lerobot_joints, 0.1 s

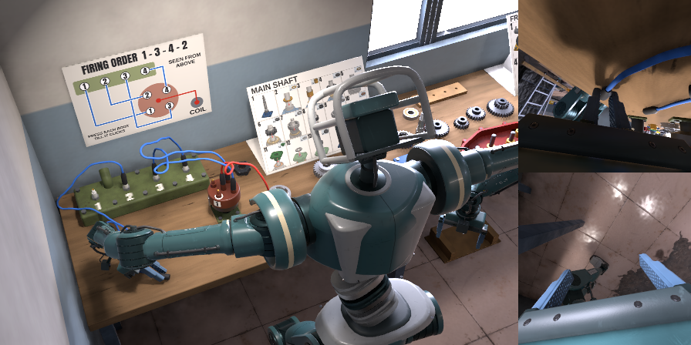R joints 48 101 -115 124 -135 35 -90, 137 -431 695, 0 0 -100, -70 -71 0, 110. L joints 73 72 -113 62 135 -89 35, 312 470 773, -37 -59 -71, 85 -52 -2, 16. Torso joints 362. Base. Camera -785 543 2211, 67 -24 -70, -37 -93 -3
{"right_j1.pos": 48.4, "right_j2.pos": 100.6, "right_j3.pos": -114.7, "right_j4.pos": 124.2, "right_j5.pos": -134.9, "right_j6.pos": 35.3, "right_j7.pos": -89.7, "right_grip.pos": 100, "left_j1.pos": 72.9, "left_j2.pos": 71.8, "left_j3.pos": -112.7, "left_j4.pos": 62.3, "left_j5.pos": 134.5, "left_j6.pos": -88.7, "left_j7.pos": 35.5, "left_grip.pos": 14, "t1.pos": 361.7, "forward.pos": 0.0, "left.pos": 0.0, "turn_left.pos": 0.0}

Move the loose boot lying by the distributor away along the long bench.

{"right_j1.pos": 48.5, "right_j2.pos": 100.6, "right_j3.pos": -114.6, "right_j4.pos": 124.2, "right_j5.pos": -134.8, "right_j6.pos": 35.3, "right_j7.pos": -89.7, "right_grip.pos": 100, "left_j1.pos": 72.5, "left_j2.pos": 71.3, "left_j3.pos": -112.6, "left_j4.pos": 61.4, "left_j5.pos": 135.1, "left_j6.pos": -89.2, "left_j7.pos": 35.0, "left_grip.pos": 10, "t1.pos": 361.7, "forward.pos": 0.0, "left.pos": 0.0, "turn_left.pos": 0.0}
